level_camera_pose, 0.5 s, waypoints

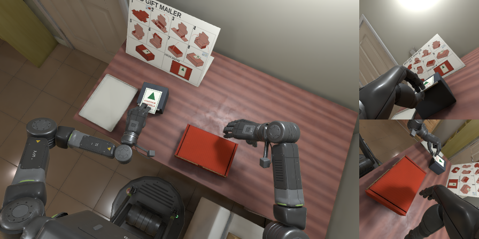R 246 833 167, 17 98 -4, -91 17 39, 96, tips 15 -12 123, 21 105 124, 4 106 126, -13 107 121, -29 105 102. L -136 896 312, 20 68 71, -18 73 -65, 0, tips 15 -40 123, 24 -54 125, 7 -56 125, -9 -41 59, -21 -40 53. Base. Camera 1870, 1 96 29, 100 -1 0
R562708292517598496409517539096t500500500i500500500m500500500r500500500l500500500 L466724328520568571482573435000t500500500i500500500m500500500r500500500l500500500 B500500500

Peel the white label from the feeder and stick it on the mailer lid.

R563709290517598496409517539096t500500501m500500499 L466706329515583554478556421000t501489496i498509497m499508496r499499498l500499498
